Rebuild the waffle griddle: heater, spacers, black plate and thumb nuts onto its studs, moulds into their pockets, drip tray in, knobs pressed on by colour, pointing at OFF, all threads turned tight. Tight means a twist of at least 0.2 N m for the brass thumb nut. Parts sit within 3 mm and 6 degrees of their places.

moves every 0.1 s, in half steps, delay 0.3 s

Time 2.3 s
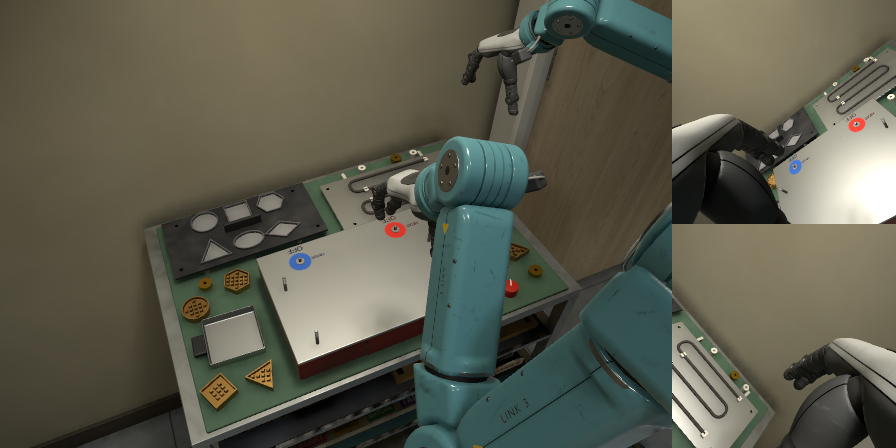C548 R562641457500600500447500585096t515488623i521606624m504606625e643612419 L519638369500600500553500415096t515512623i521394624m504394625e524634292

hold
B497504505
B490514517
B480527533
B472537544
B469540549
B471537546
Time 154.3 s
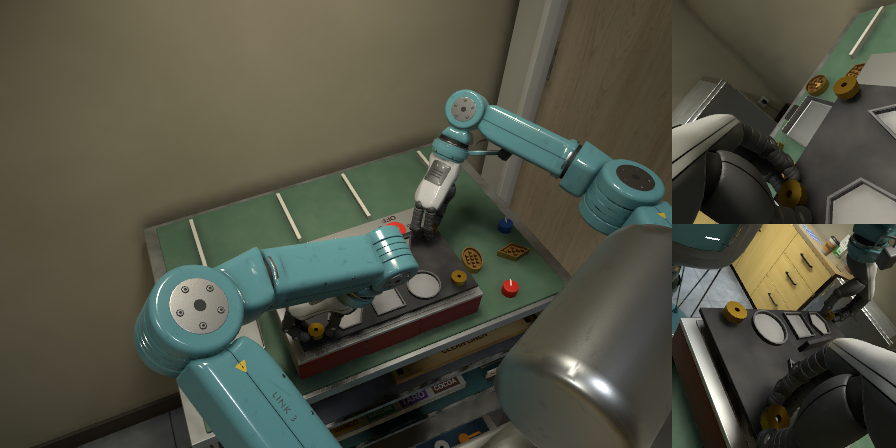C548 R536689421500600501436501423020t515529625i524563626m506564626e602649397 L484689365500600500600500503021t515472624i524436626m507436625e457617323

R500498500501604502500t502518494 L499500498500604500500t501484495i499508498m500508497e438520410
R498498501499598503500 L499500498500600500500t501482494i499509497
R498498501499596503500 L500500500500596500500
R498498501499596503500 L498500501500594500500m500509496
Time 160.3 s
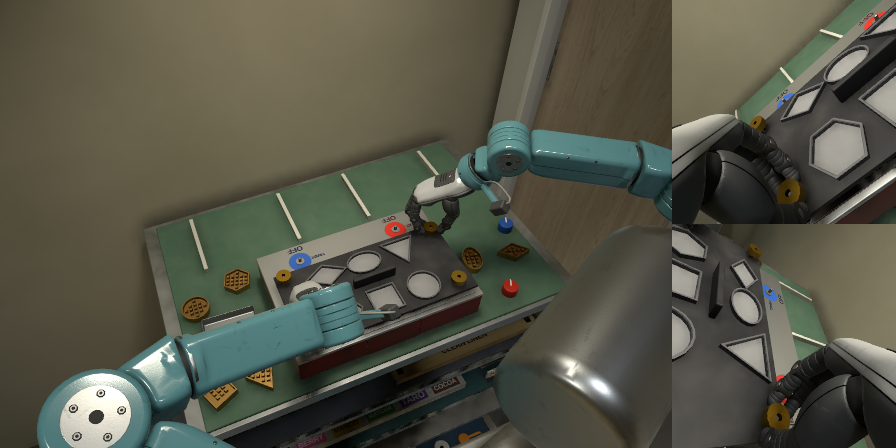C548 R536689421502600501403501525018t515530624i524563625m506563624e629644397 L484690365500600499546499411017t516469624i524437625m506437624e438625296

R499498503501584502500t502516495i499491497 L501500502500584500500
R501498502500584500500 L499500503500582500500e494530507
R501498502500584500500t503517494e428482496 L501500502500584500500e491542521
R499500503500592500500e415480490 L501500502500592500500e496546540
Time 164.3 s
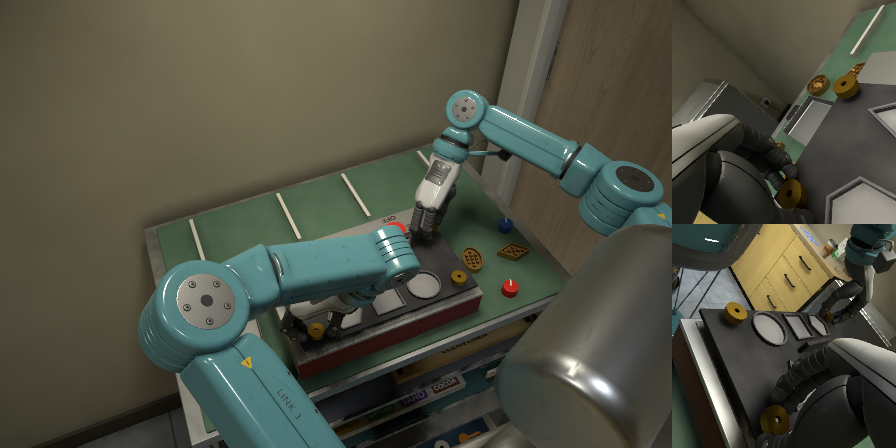C548 R536689420500600499437499423029t515525624i524568625m507568625e601650397 L484689365499600499600501504029t515475625i524431626m506431625e459616324

R500500500502500499500
R498502501501502497500i500495500m500496500 L498500501501500497500m500505500
Rt500503500i500495500m500496500 L498500501501502497500t500497499i500503499m500501499
R500500500500526500500t500500501 L500500500502526499500t501489497i499506498m500504498
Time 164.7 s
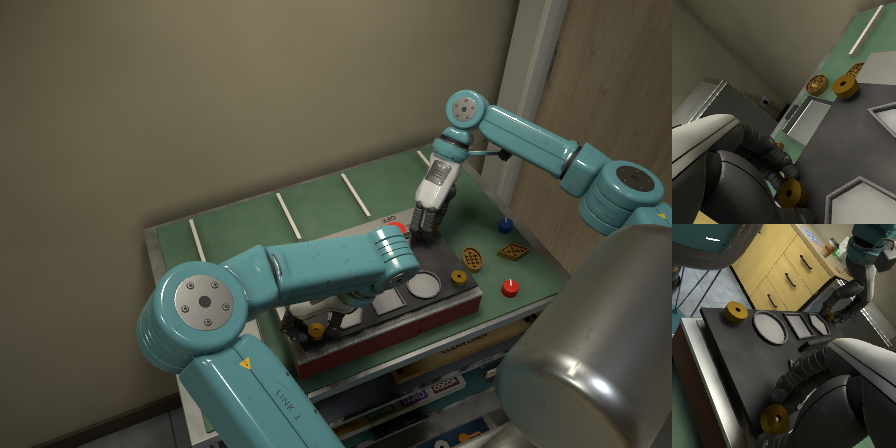C548 R536689421500600500437500422026t515526624i524567625m507567625e601650397 L484689365500600500600500504024t515473625i524434626m506433626e458616323

R500500500503568501500t500505499i499498499m499498499 L500500500500566500500t502482494i498510497m500507497e469498463
R502500499501584502500t501514496i498495498m499495498 L500498500500584500500t501481494
R502500499499566503500t502520493i498492497m499492496 L499498498501566502500t501485495i499508497m500505498
R498500501499546503500t503518494 L500500500501546502500t500484495i499509497m500506498
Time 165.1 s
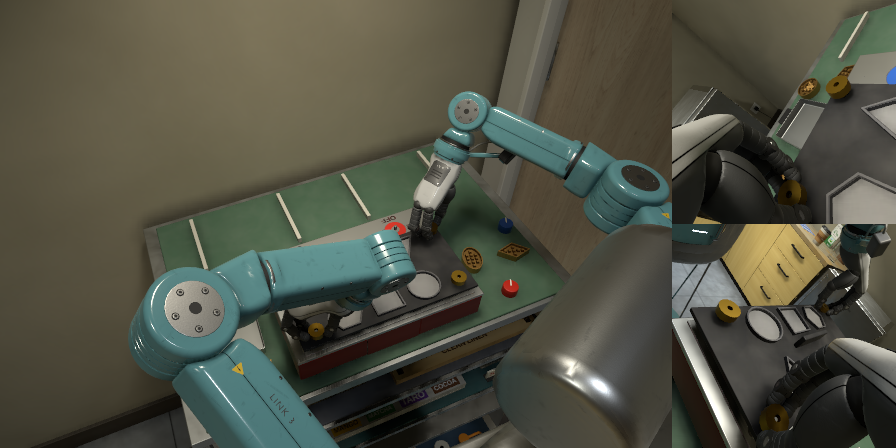C548 R536689421501600501427501432021t515527624i525563626m507563625e604650397 L484690365501600501600499491019t516471624i524437626m506436625e457616322

R498498501501538502500t503518494i499489497m500490496 L500500500500536500500t501482494i498510496m500507497e480502471
R500498500500536500500m500491497 L498498501501534497500t501484495i498509497m500506498
R500498500500536500500 L498498501500536500500t500488496i499507497m500504498
R500500500500536500500e525484497 L498498501500536500500t500487496i499508498
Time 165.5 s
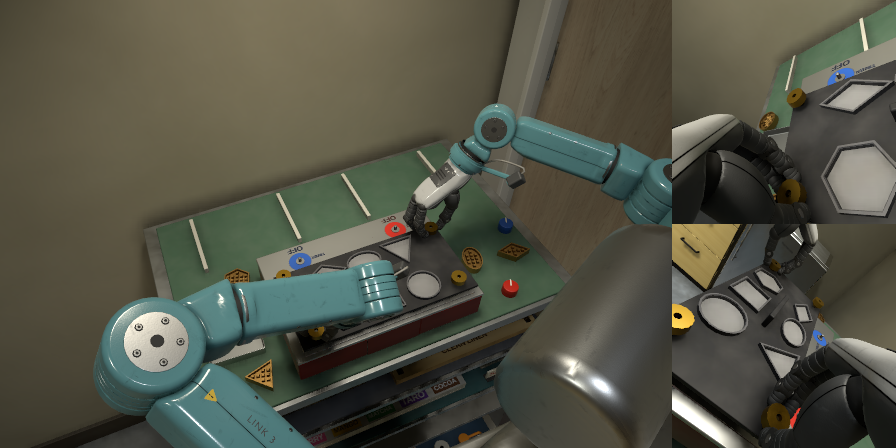C548 R536690421500600501404501471018t515530623i524563625m506563624e620650398 L484690365500600500585500448018t516470624i524437625m506437625e450617313

R500500500501532502500 L500498500500532500500t501484495m500505498
R500500500500530500500 L499498498502530499500t501482494i498509497m500506497
R500498500500530500500 L498498501500530500500t501486496i498508498m500505499
R500498500500532500500 L498498501500530500500t500487496m500504498
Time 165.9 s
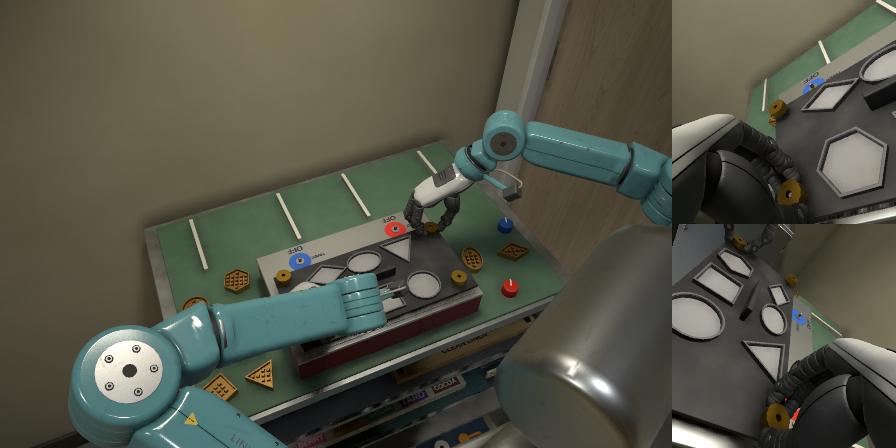C548 R536689421501600501400501496017t515530624i525562625m506563625e625648398 L484690365501600500569500428018t516470624i524437625m506437624e445619306

R500500500500532500500 L500498500500530500500t500485495m500505498e484510470
R500500500500530500500 L500498500500530500500t500483495i499509497m500506498
R500498500500532500500 L500498500500532500500t500487496i499508497m500504498
R500500500500554500500 L498500501500552500500e477524451
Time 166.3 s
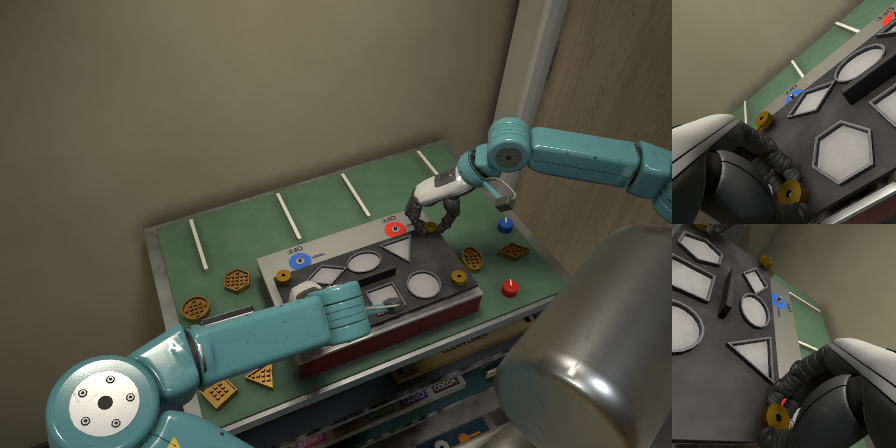C548 R536689421500600501402500519017t515530624i525562625m506563625e629646397 L484690365500600500551500414018t516470624i524437626m506437625e441622300

R500500500500578500500e489486500 L500500500500576500500m500504498
R500500500501588502500 L499498498500588500500t500486496
R498500501501588502500 L500500500500588500500t501484495i499509497m500506498
R498498501501586502500 L500498500502584499500t501481494i498511497m500507498
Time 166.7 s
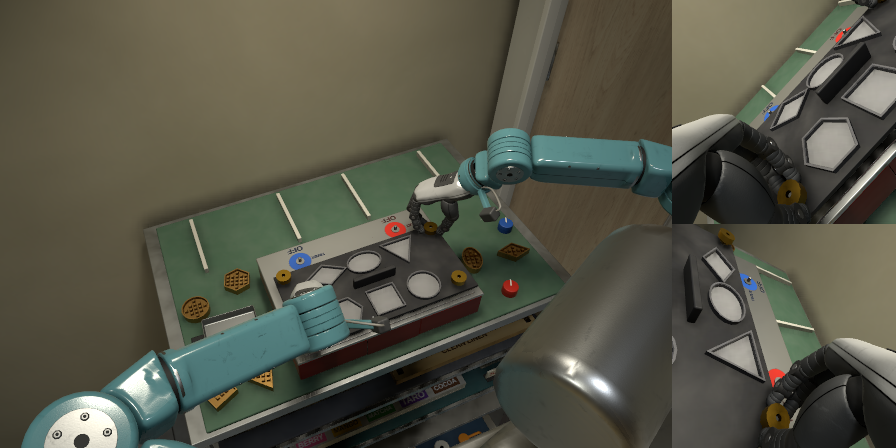C548 R536689421501600501413500549017t515530624i525562625m506563625e629643397 L484690365500600500521500402018t516470624i524437625m506437624e437625293

R498500501500584500500 L498498501502584499500e492534495
R500500500500584500500 L501498502502584499500t501481494m500508497e490546512
R500500500500586500500e424476493 L501498502500586500500e494552530
R501500502501596502500 L500500500500596500500e500544551
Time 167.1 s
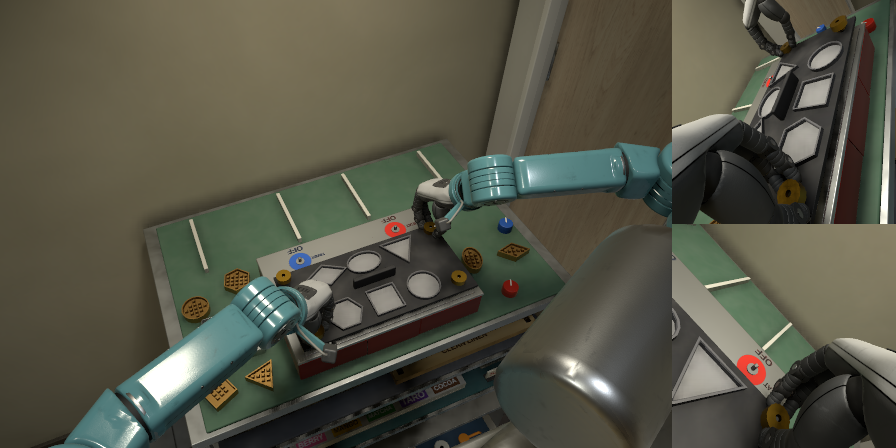C548 R536689421500600501459499591017t515530624i525562625m506563625e622640397 L484690365500600500460500408018t515469624i524437625m506436625e434632284

R500500500501606502500e402484480 L500500500501608502500
R500500500500612500500e399480470 L501500502501614502500
R500500500500602500500e405472464 L503498501500604500500
R500498500500562500500 L502498499500564500500
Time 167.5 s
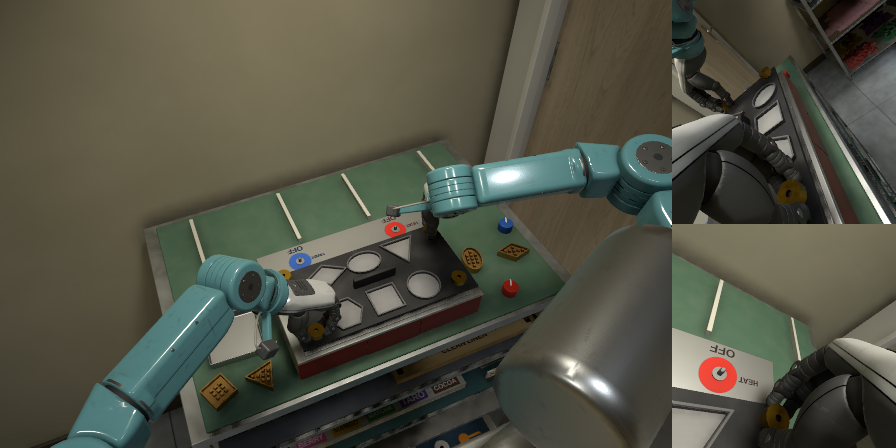C548 R536690421500600501524499597017t515530624i525562625m506562625e606637396 L484690365501600500412501452017t515469624i524437626m507437625e432641289

R500498500500522500500 L502498499500524500500
hold
Lt501482494m499507497
Rt502513497i498493498m500494498 L502498499501500502500t501487496i499508498m500505498
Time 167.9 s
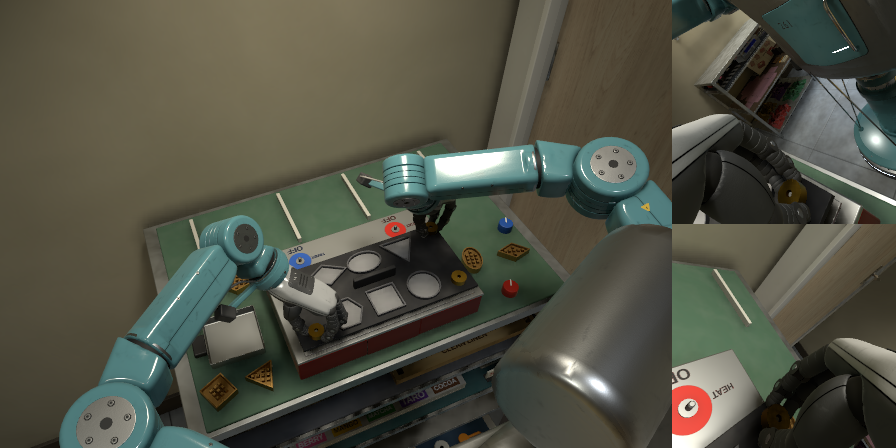C548 R536689421501600500573499568017t515530624i525562625m506563625e589633390 L484690365501600500400501509017t515470624i524437626m507437625e436643304

R502500499501496502500t501504499i499498499m500498499 L503498501501496504500t500496499i500502499m500502499
R503500501501482502500t500499500i500501500m500501500 L503498501500482504500t500501500i500499500m500499500
R501500502499444503500t500499500i500501500 L502500499499446503500t500501500i500498500m500498500
R501500502500410500500t499499500i500502500m500502500e575478518 L500500500500410500500t500501500i499498500m500498500
R502500499500394500500t499498500i500503500m500503500 L499500498502394499500t500501500i500497500m500497500
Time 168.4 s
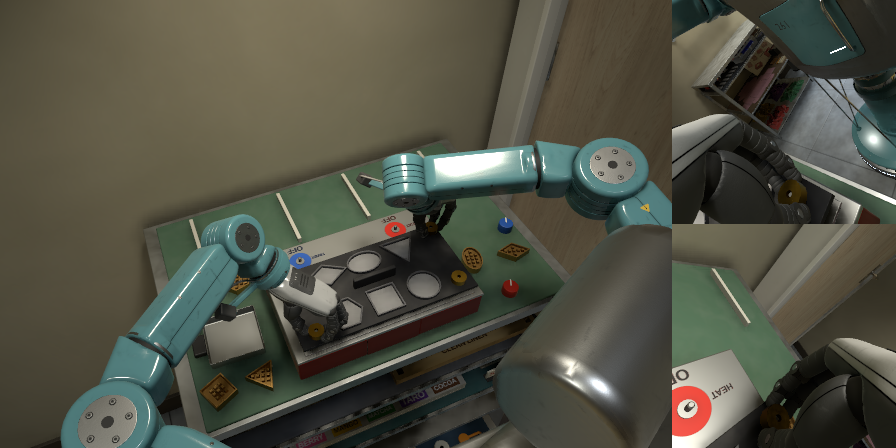C548 R536689421500600501573499568018t515529624i524562625m506563625e589633390 L484690365500600500400500508018t516470624i524438626m506437625e436643304

R501500497500394500500t499497500i500504500m500504500 L499500498502394499500t501503500i499496500m500496500
R500500500500400500500t500498499m500503500e592500512 L502500499502400499500t500502500m500498500
R500500500500408500500t500499500i500503500m500502500 L503500501501406497500i500497500
R500500500500410500500m500501500 L500500500501410497500
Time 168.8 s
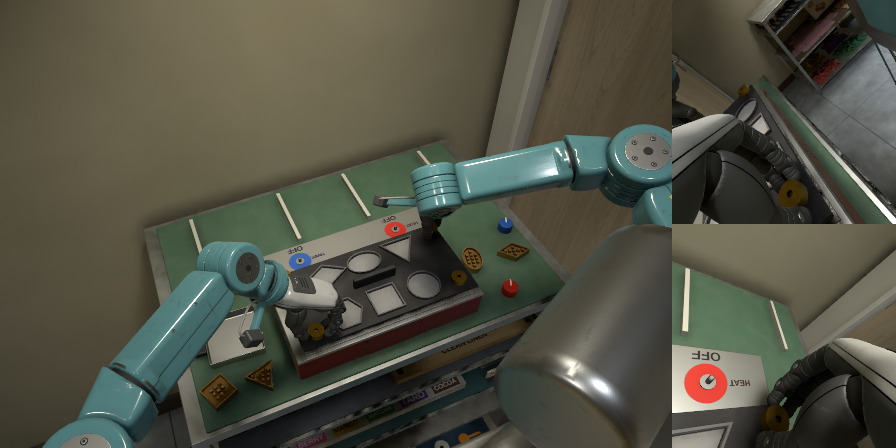C548 R536689421500600500526500597023t515527624i525564625m506565625e602630394 L484689365499600500411499455023t515473624i524435626m506434625e433642292

R500500500500410500500m500501500 L500500500500410500500i500498500
R501500502500412500500i499501500e556520500 L501500502500410500500i500499500m500499500
R501500502500412500500e530508499 L499500503502410499500e510486548
R501500502500410500500e529528502 L498500501502410499500
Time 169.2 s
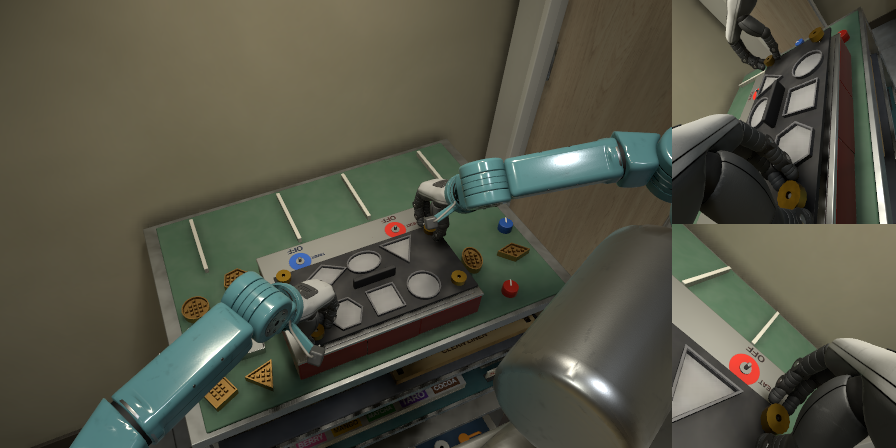C548 R536689420500600500458500591028t515525624i525568625m506568625e620632396 L484690365499600500460500408028t515474624i524431626m506432625e432640284

R501500502500410500500 L499500503502410499500
R501500502501410502500e494564511 L501498502502410499500
R500502500500408500500e471576513 L500502500500408500500e546466592
R500502500502400499500 L501502502500400500500t500501500
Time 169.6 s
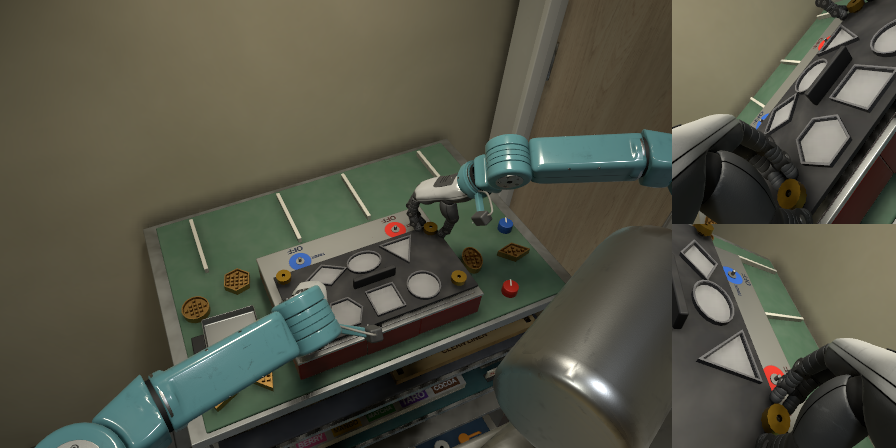C548 R536689420500600500412500547029t515525624i524569625m506569625e629636396 L484690365499600500524500403029t515475624i524431626m506431625e434636293

R500502500502392499500 L501500502500394500500e570450589
R500500500502388499500 L502500499500390500500e584426573
R499500498500394500500 L499500498500394500500t501499500e583426554
R499500498500432500500 L498500501500432500500i500501500
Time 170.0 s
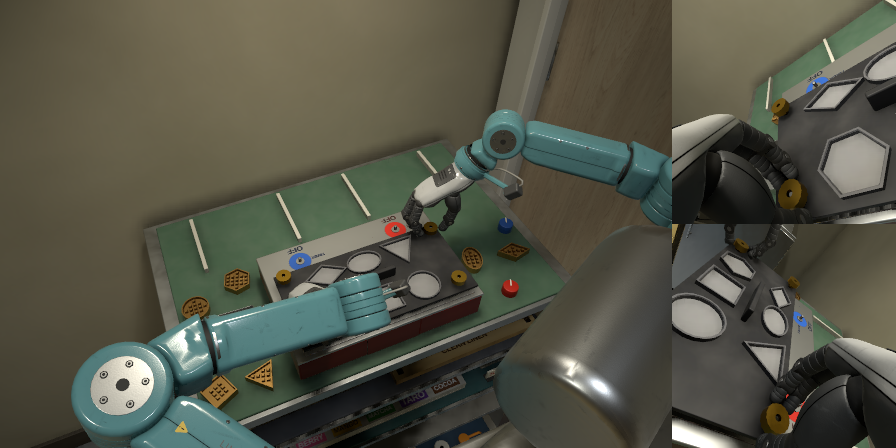C548 R536690421500600500402500482029t515525624i524569625m506569625e623649398 L484690365499600500579501439029t515475624i524431626m506431625e443630312

L499498503500474500500
hold
L502500499
hold
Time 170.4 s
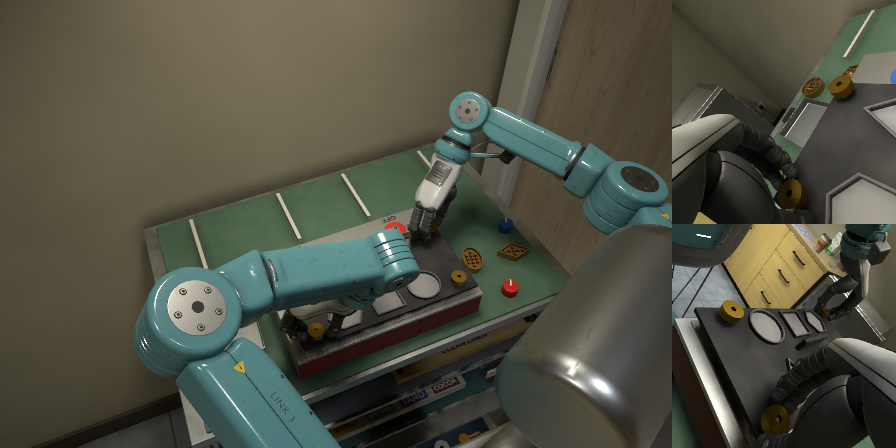C548 R536690420499600499436498423029t515525624i524569625m506569625e602650397 L484689365499600500600501503029t515475624i524431626m506431625e457618323

hold
R498502501t500504500i500495500m500495500 L500502500502500499500t500495500i500506500m500504501
R498502501501500497500 L497502499501500497500
Rt500504500i500495500 L497502499499502498500t500495500i500506500m500504500
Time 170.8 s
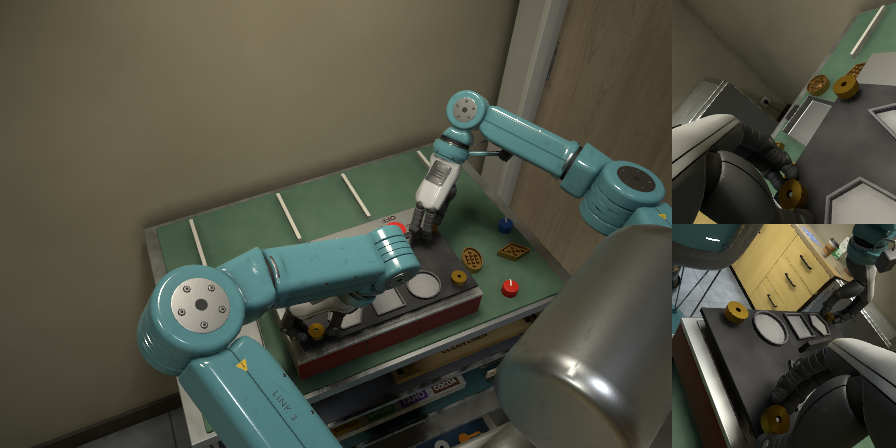C548 R536689421499600500437500422029t515525624i524569625m506569625e602650397 L484689365499600500600501505029t515475624i524432626m506431625e457618324

R498500501500510500500t500504500i500495500m500496500 L498502501499510498500t500498500m500505500
R499500503500546500500t501506499i500497499m500498499 L500502500500546500500t500492498i499504499m500503499
R501500502502584499500t502514496i499494498m500494497 L500502500500584500500t501485495i499507497m500506497e462498452
R501500502503604501500t502520493i498491497m499492496 L500502500500604500500t501478493i499510497m500508496
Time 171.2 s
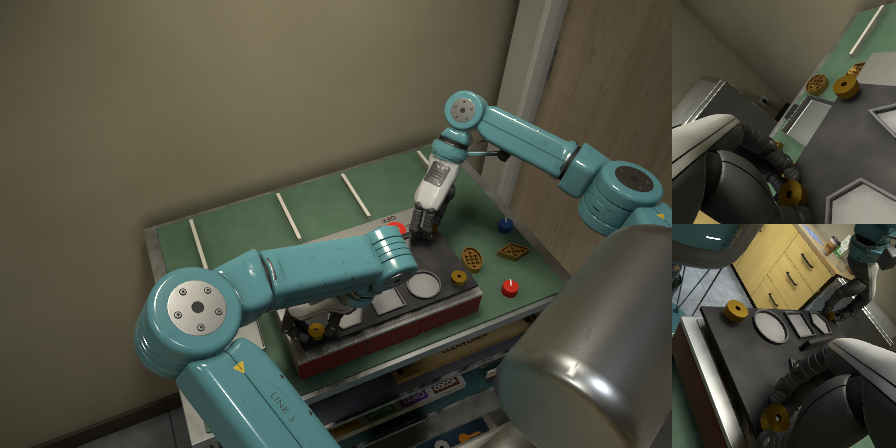C548 R536690421501600500437501422022t515528624i524565625m506564625e601650397 L484690365500600500600500504022t515472625i524436626m506435626e457618323

R500500500501608502500i498491497 L500502500500608500500t501480493
R500500500499604503500t502519494i498489497m499491497e574472493 L500500500500604500500t501480494i498510497m499508497e440526410
R498500501499598503500m500491497 L498500501502598499500
R498500501501594502500 L498502501502594499500
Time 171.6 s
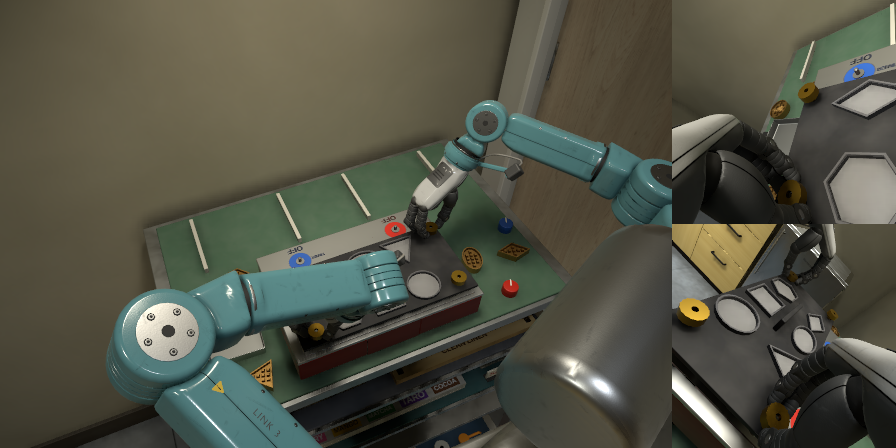C548 R536690421502600501407502463018t515530624i524563625m506563625e618650398 L484690365500600500590500456018t516470624i524438625m506437625e450618314

R498500501501594502500e503478497 L497502499500594500500e460542412
R498500501501594502500 L498500501500594500500
R498500501501590502500 L498502501500590500500
R498500501501586502500 L498502501500584500500
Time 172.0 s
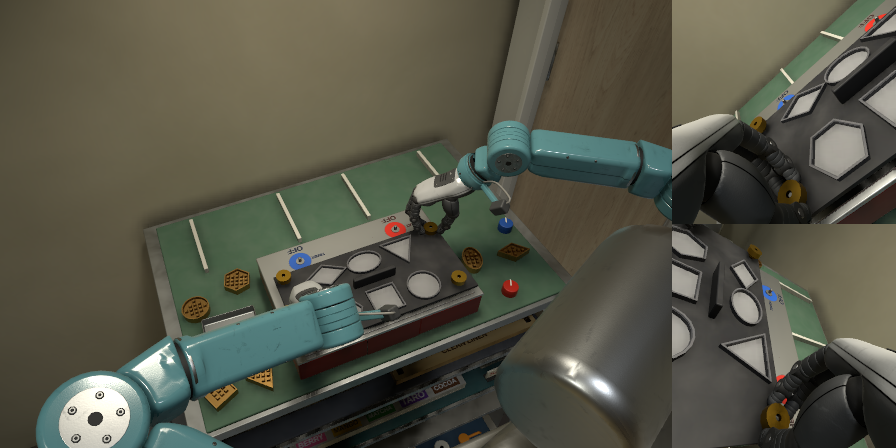C548 R536690421501600501406501533017t514530624i524562625m506562625e629644397 L484690365500600500538500407017t516470624i523438625m506438625e438626296

R499500503500586500500 L498500501500582500500t499480493i499511496
R499500503500586500500 L498500501500584500500
R498500501500584500500e428484496 L499500503500584500500e493540522
R499500503500592500500e417480491 L499502503501590502500e498552539
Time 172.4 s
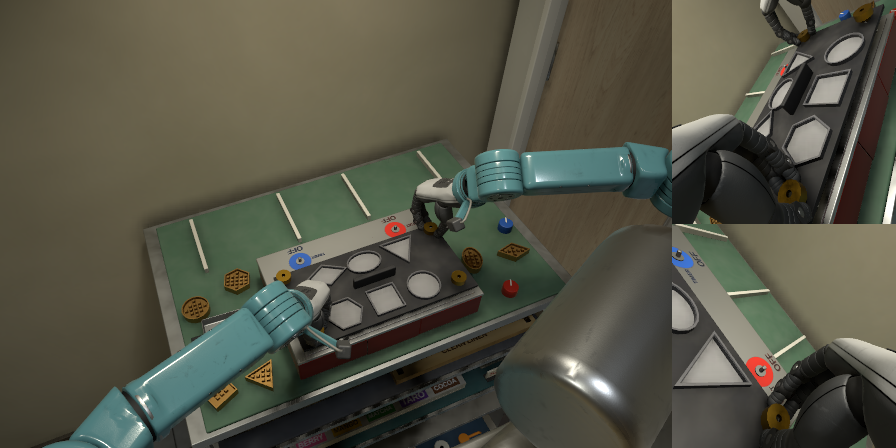C548 R536690421500600501445500583017t514530624i524562625m506562625e623641397 L484690365500600500474500403017t517470624i523437625m505438625e433633284

R499500503500604500500e404482483 L498502501500602500500
R498500501500610500500t505520494e396482475 L500502500500612500500
R500502500500612500500e397472465 L501500502498614501500
R500500500500586500500 L501500502500586500500
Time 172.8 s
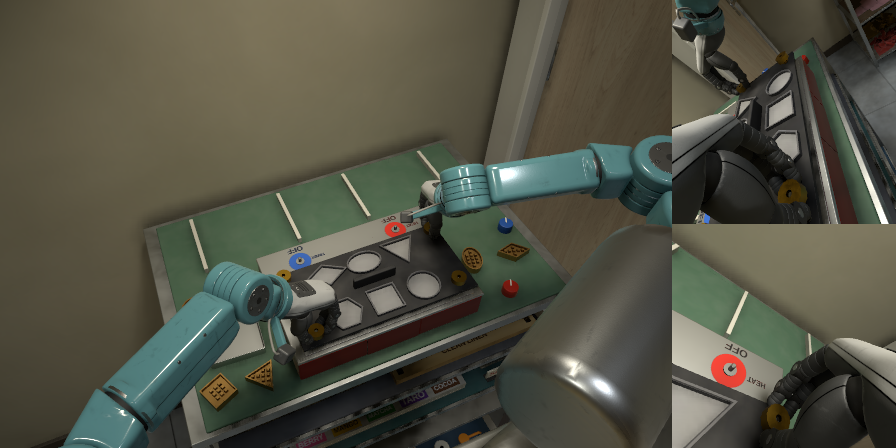C548 R536690421500600500504500600017t513530624i524562625m506562625e609638397 L484690365500600500423500436017t516469624i524438625m505437625e432640288

R498500501500542500500 L503500501500542500500
L502500499
hold
Rt505519494i498491497 L500500500498502501500t499482494i498511497
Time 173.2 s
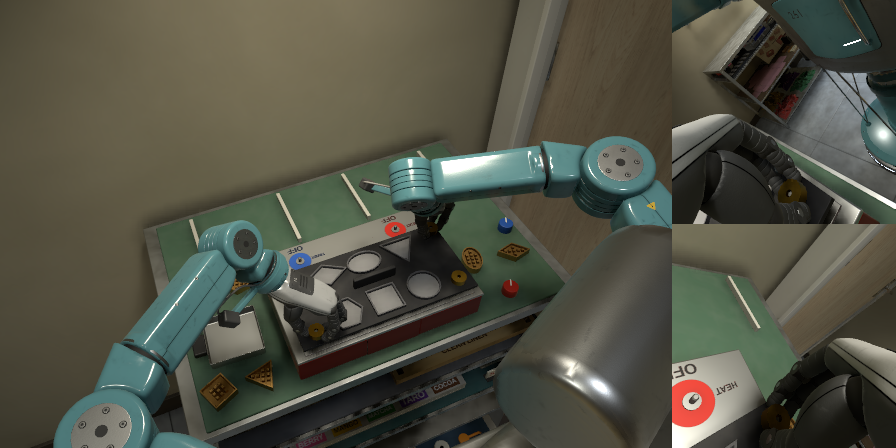C548 R536690421500600501566499575017t513530624i524562625m506562625e590634391 L484690365500600500400500499017t516469624i524437625m505437625e436643303

R500500500497498499500t503509498i499496499m500496499 L503500501498500501500t499491498i499505499m500504499
R501500502496494500500t500499500i501500500m500501500e502494499 L503500501499494503500t501500500i500499500m500501500
R501500502496466500500i500501500 L503500501499466503500t500501500m500499500
R501500502498426501500t500499500i500502500m500502500 L500502500499426503500t500501500i500498500m500498500
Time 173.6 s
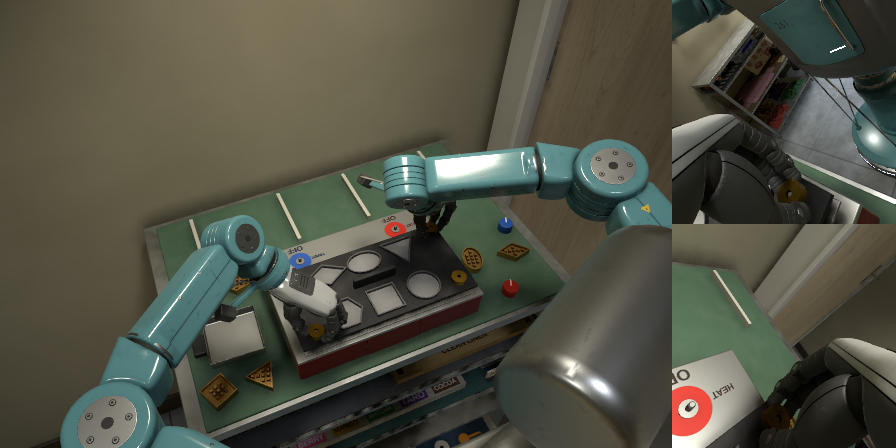C548 R536690421500600501573499568017t513530624i524562625m506562625e589634390 L484690365501600500400501509017t516469624i524437625m505437625e436643304

R500500500498400501500t500499500i500503500m500502500e585482521 L500502500500400500500t500501500i500498500m500497500
R502500499498394501500t499498500i500504500m500503500 L500502500502392499500t501502500i500496500m500496500
R502500499500398500500t499497500m500503500e596496515 L500502500502396499500t501503500i500495500m500496500e490482435
R500500500501404502500 L500502500502404499500t501503499m500498500
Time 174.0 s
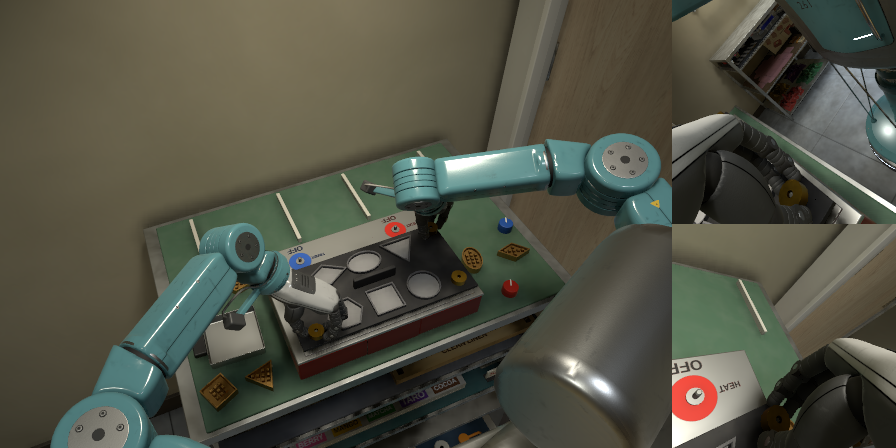C548 R536690421500600500552500585022t514527624i524564625m506564625e595632392 L484690365499600499402499483021t515472624i525436625m506436625e434642299

R500500500499408503500t500499500i500502500m500502500 L502500499500410500500i500496500
R500500500498410501500t501500500e576516503 L500500500500410500500
R501500502498412501500 L501502502500410500500t500499500
R500500500498412501500 L499500503502410499500t500499500e506492538
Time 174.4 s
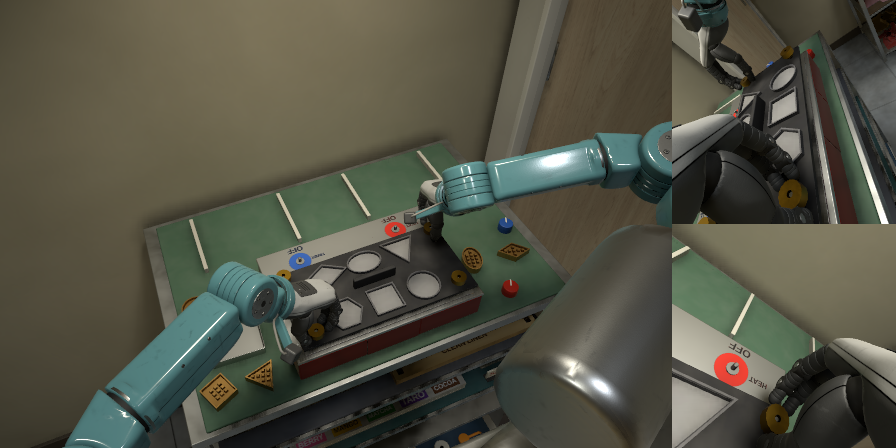C548 R536690421501600500481500598028t513525624i524567625m506567625e614631395 L484690365499600500439499421028t516475624i525432625m506432625e432639285

R501502502500412500500t501500500 L499500503502410499500i500500501
R501500502501412502500 L499500503502410499500
R501500502501410502500 L500500500500410500500i500501500
R499500503500410500500e478562510 L500502500500410500500e541464589
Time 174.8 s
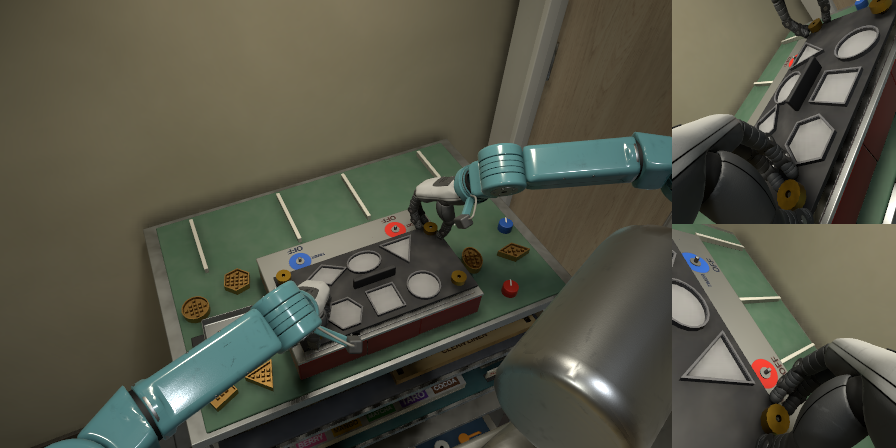C548 R536690420501600499426501567029t514525624i524569625m506568625e627635396 L484690365499600499499499400029t516475624i524430625m506432625e433636288

R498502501500406500500 L501502502500404500500e553460593
R502504499500396500500e428548508 L500502500501396502500e564462593
R500500500500392500500 L500502500501394502500e572450582
R499502498500394500500 L498500501500396500500e580438564
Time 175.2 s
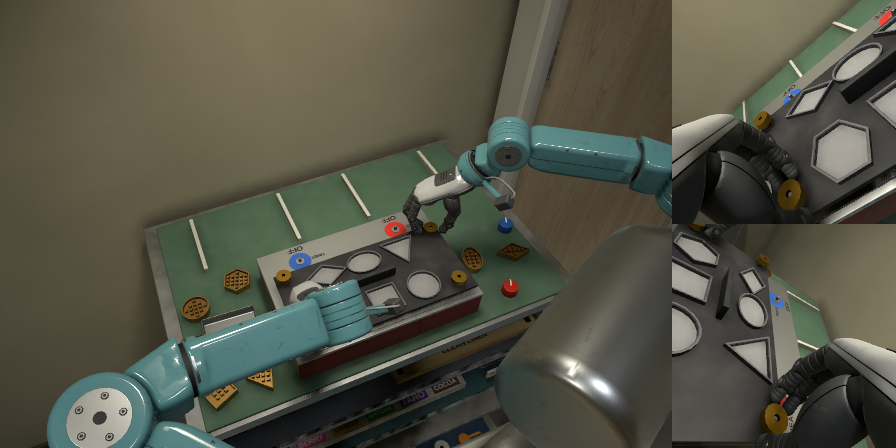C548 R536689421500600500401500517029t515525624i524569625m506568625e627645398 L484690365500600499553499415028t516475624i524431625m506432625e439631304

R499500498500412500500 L498500501500412500500e565446541
R499500498502450499500 L500500500501450502500t500500501
hold
R501500502502498499500
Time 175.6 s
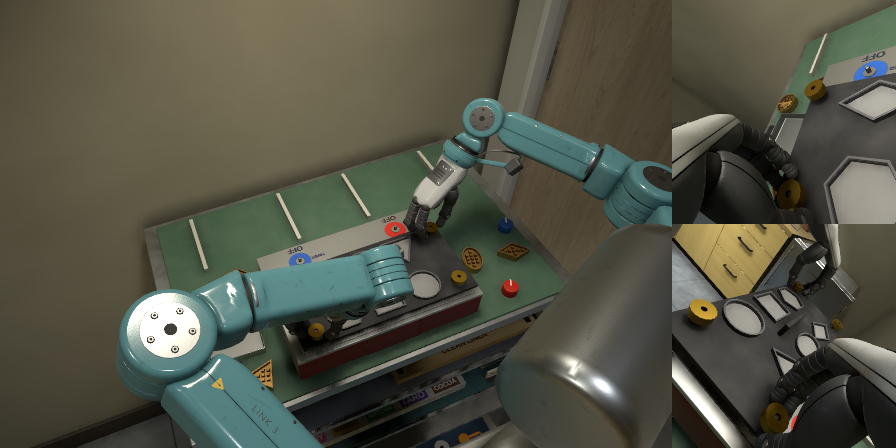C548 R536690421500600499421499439029t515525624i524569625m506568625e609651398 L484690365500600499598500482028t516475624i524432625m506432625e453621321

R501500502
Lt499501500
hold
Rt500505500i500495500m500496500 Lt499496500i499504500m501504500
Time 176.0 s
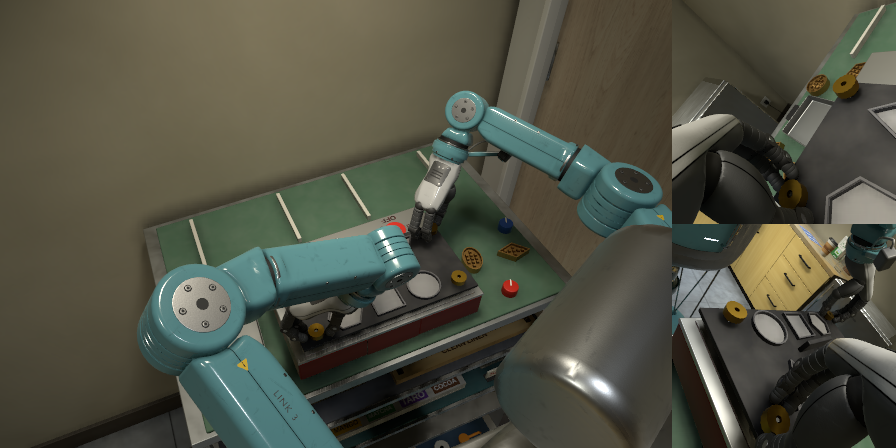C548 R536690421500600499436499423029t515525624i524569625m506568625e601650397 L484690365499600500600501504027t516474624i524431625m506432625e458617324

R500500500502500499500m500495500 L498502501501500497500t499495500m501505500
Rt500505500i500495500 Li499504500
R500500500502502499500t500502500i500496500m500496500 L497502499499502498500t500495500i500504500m500504500
R500500500502520499500t501506498i499497499m500498499e528496506 L499502498500520500500t500497499i500501500m500501499
R501500502502558499500t501514496i499494498m500495497 L500504500500558500500t501489497i500503499m500505498
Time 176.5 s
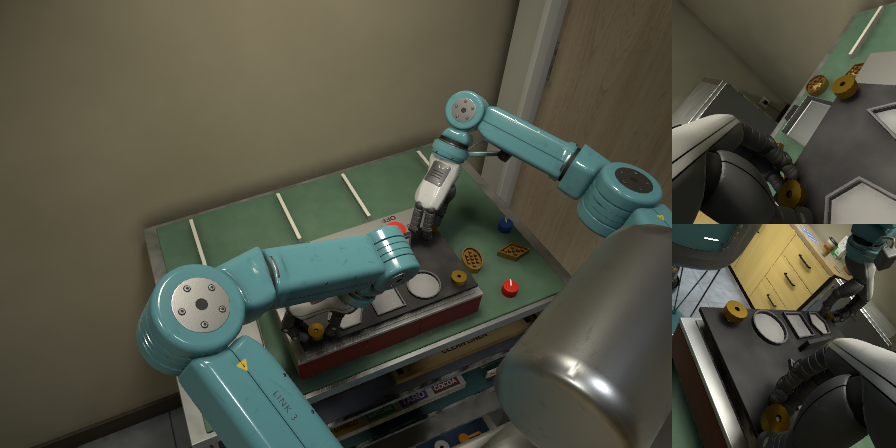C548 R536690421500600500436500423023t515528624i524566626m506566625e601650397 L484690365500600500600500504023t515472625i524434625m506435625e457618323

R501500502500592500500t502521493i498491497m500492496 L500504500500592500500t501481494i499506498m500508497e455500444
R500500500501606502500t502519494m500491496e608490504 L500502500500606500500t500479493i499508497m499509496
R498500501501606502500t503519494i498490497m500490496 L498502501500606500500i499509497m499510496
R498500501499600503500 L498502501502602499500
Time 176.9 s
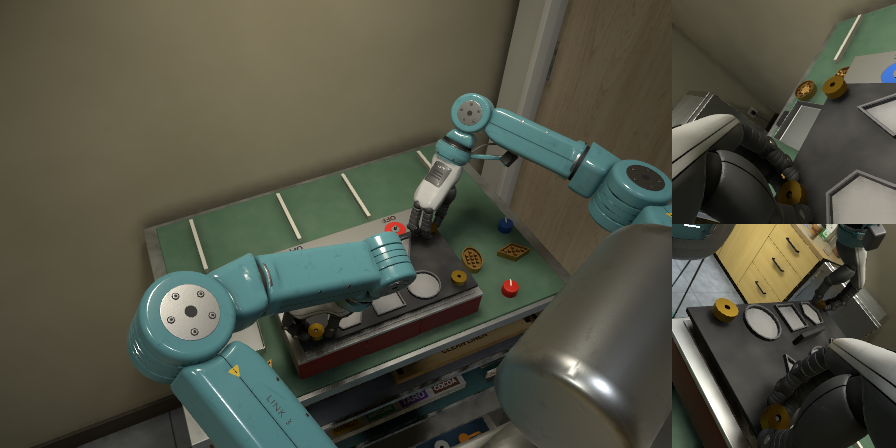C548 R536690421501600501428501430020t515529624i524563625m506564625e609650398 L484690365501600500600499493020t516471625i524436625m506436625e454618320

R498500501499596503500e540458491 L498502501503596501500e443538408
R498498501501568502500 L498500501503568501500t498480494
R499498503501530502500 L498500501500532500500
L499500503500508500500
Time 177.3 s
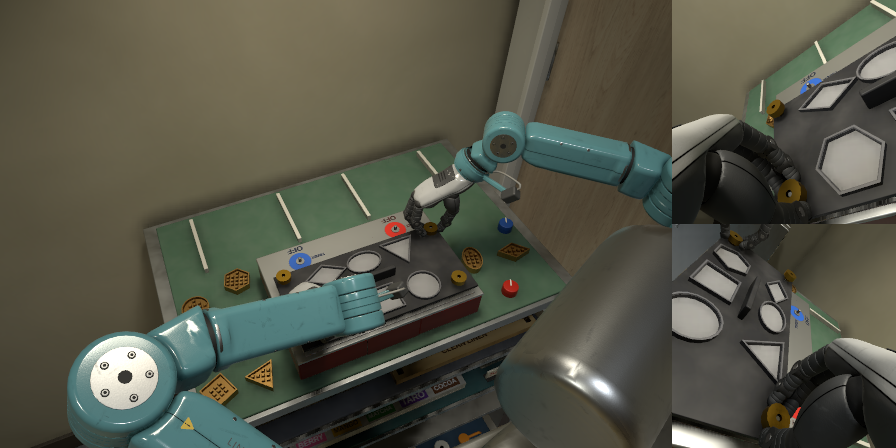C548 R536690421501600501400501505018t514531624i524563625m506563625e627647398 L484690365501600499563499422017t518469624i524437625m505438625e442622304

Lt496480493
hold
R499498503500502500500
R499498503500528500500 L500500500500526500500
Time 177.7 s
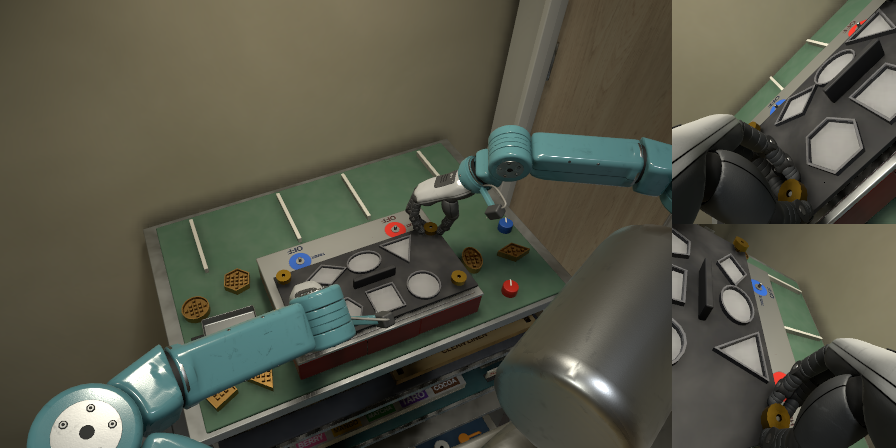C548 R536690420501600501406500535018t514530624i524563625m507563625e629642397 L484690365500600500536500407017t518469624i524437625m505438625e438625295

R500500500500562500500e490498502 L500502500500562500500
R501500502500584500500e478504504 L498502501500584500500t495480493m501508497
R499498503498588501500 L498502501500588500500
R500498504500588500500t506519494 L498502501500586500500
